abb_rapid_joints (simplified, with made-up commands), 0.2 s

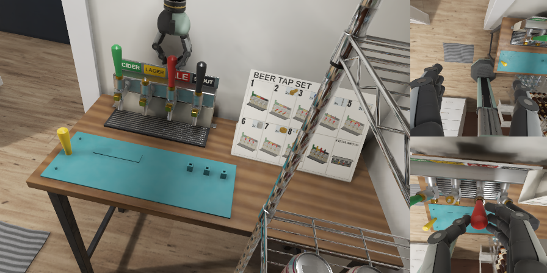R joints 108 32 -135 66 -64 28 -155, 647 -363 284, -1 0 -100, 16 -99 0, 29, tips 0 -23 145, 23 20 147, 0 23 147, -23 21 147. L joints 143 19 -128 93 -72 48 -115, 536 144 543, 0 0 -100, 0 -100 0, 126, tips 0 76 145, 23 -74 147, 0 -74 147, -23 -74 147. Torso joints 898. Base. Camera -111 -552 671, 75 5 -66, 17 -98 12
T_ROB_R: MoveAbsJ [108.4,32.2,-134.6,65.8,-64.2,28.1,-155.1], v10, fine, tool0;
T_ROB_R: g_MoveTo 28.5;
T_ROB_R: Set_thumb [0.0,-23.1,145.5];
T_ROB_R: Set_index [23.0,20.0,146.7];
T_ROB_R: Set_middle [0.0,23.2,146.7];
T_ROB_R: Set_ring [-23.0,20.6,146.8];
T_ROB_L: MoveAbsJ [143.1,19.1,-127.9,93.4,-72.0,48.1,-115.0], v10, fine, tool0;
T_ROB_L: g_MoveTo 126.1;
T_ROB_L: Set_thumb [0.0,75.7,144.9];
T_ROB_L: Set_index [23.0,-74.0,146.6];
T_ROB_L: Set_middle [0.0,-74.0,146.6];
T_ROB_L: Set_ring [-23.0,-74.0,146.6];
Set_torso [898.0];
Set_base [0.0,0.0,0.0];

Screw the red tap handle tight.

T_ROB_R: MoveAbsJ [107.8,32.4,-133.2,65.3,-65.3,27.6,-150.1], v30, fine, tool0;
T_ROB_R: g_MoveTo 12.9;
T_ROB_R: Set_thumb [0.0,-14.3,142.0];
T_ROB_R: Set_index [23.0,16.7,145.2];
T_ROB_R: Set_middle [0.0,17.1,145.2];
T_ROB_R: Set_ring [-23.0,17.3,145.2];
Set_base [0.1,0.0,0.0];
